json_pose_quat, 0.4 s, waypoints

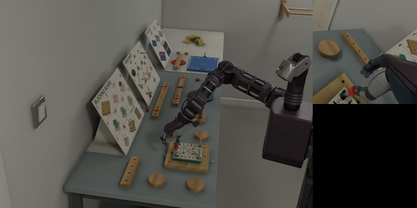R 497 96 107, -1 0 -100, 87 50 -1, 28, tips 13 20 104, 20 61 105, 5 61 105, -8 33 56, -18 33 50. Base. Camera -11 1405 991, 37 -82 -44, -91 -42 3
{"arm": {"position": [0.497, 0.096, 0.107], "rotation": [0.005, -0.502, -0.865, 0.004], "gripper": 0.028, "thumb": [0.013, 0.020, 0.104], "index": [0.020, 0.061, 0.105], "middle": [0.005, 0.061, 0.105], "ring": [-0.008, 0.033, 0.056], "little": [-0.018, 0.033, 0.050]}, "base": [0.000, 0.000, 0.000]}

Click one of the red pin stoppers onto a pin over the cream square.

{"arm": {"position": [0.498, 0.095, 0.100], "rotation": [0.004, -0.502, -0.865, 0.007], "gripper": 0.031, "thumb": [0.012, 0.017, 0.105]}}
